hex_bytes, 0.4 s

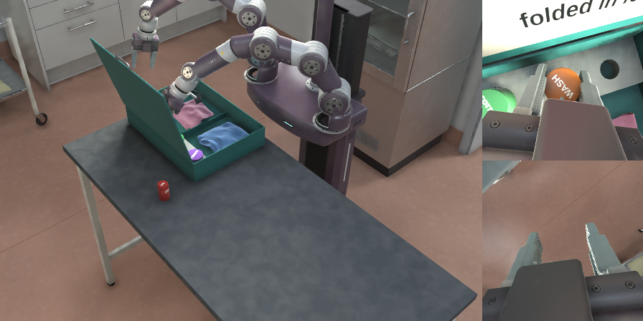R -387 1190 1910, -21 98 -5, -95 -22 -24, 60. L -295 1231 1607, -59 80 -14, -23 0 97, 41. Base. Camera 1317, 0 66 75, 100 0 0

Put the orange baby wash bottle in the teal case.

8008008008008008005B67C980B856800800800A9E800800800
